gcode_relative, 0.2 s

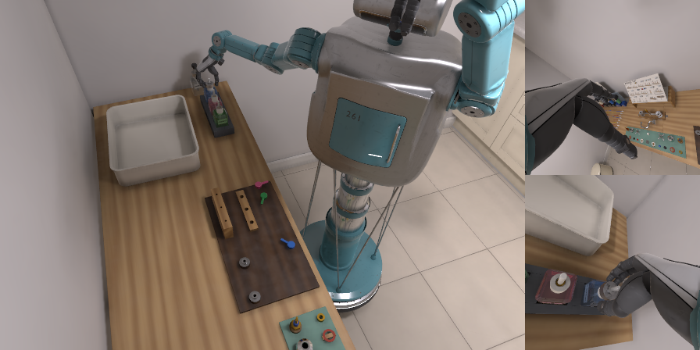R -152 -753 126, -6 16 -99, 33 -93 -17, 41, tips 15 19 124, 24 75 125, 7 75 126. L 415 60 867, 19 0 -98, -98 0 -19, 96, tips 15 12 123, 21 -106 124, 4 -106 125. Base. Camera 1007 134 1133, -59 -31 -75, -47 88 0

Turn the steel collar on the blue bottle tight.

T1 G91 G1 X0.4 Y-0.6 Z0.3 A0.6 B0.3 C12.7 S41.0
